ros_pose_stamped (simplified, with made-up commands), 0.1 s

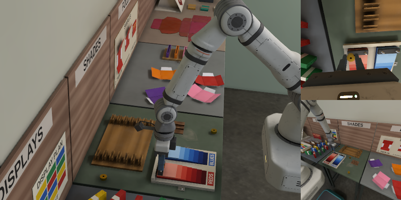R 521 122 69, 0 0 -100, 3 -100 0, 24. Base. Camera 413 1366 1067, 11 -85 -51, -99 -16 5
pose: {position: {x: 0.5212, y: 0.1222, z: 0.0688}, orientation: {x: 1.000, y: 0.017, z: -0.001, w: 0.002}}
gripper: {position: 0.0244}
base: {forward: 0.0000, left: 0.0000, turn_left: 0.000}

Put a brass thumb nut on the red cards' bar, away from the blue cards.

pose: {position: {x: 0.5211, y: 0.1223, z: 0.0621}, orientation: {x: 1.000, y: 0.016, z: -0.001, w: 0.002}}
gripper: {position: 0.0000}
base: {forward: 0.0001, left: 0.0000, turn_left: 0.000}
